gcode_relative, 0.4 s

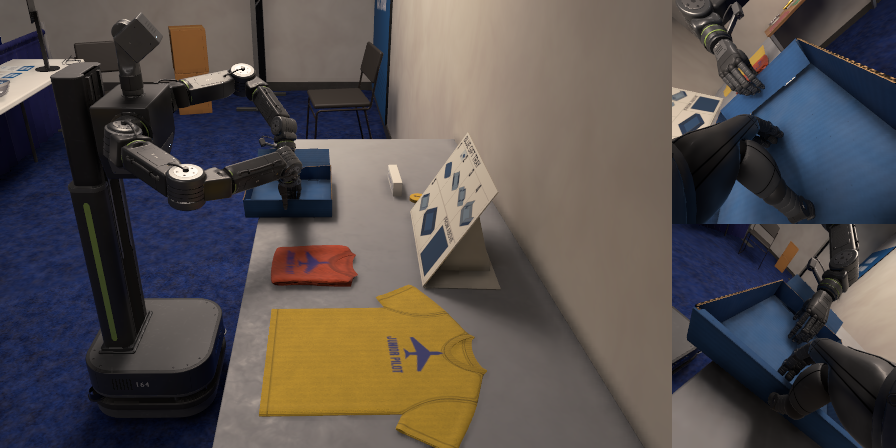R 506 -149 46, 0 3 -100, -1 100 3, 25, tips 13 25 104, 18 61 105, 3 62 105, -11 59 102, -24 59 92. L 493 54 13, 1 -3 -100, -18 98 -3, 81, tips 13 9 102, 18 -89 104, 3 -90 105, -10 -90 102, -23 -88 86. Base. Camera 628 -1746 808, 2 89 -46, 100 -2 1

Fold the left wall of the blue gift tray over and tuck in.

T1 G91 G1 X0.2 Y0.4 Z-2.4 A-1.3 B-0.2 C0.1 S22.8
T2 G91 G1 X0.0 Y0.0 Z0.0 A0.0 B0.0 C0.0 S70.4
T2 M100 (middle) 1.1 -0.4 0.7
